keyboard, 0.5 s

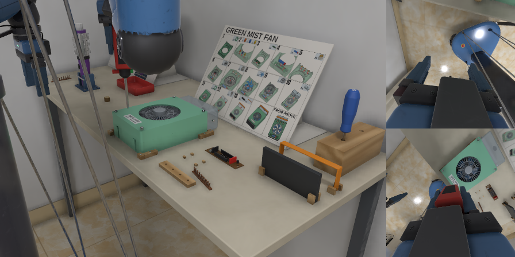R -174 183 869, -5 96 26, 99 1 16, 46. L -407 284 874, 0 100 0, 61 0 -79, 94. Base. Camera 451, 0 42 91, 100 0 0

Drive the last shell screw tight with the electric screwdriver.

R> d39 f13 s52 e2 x18
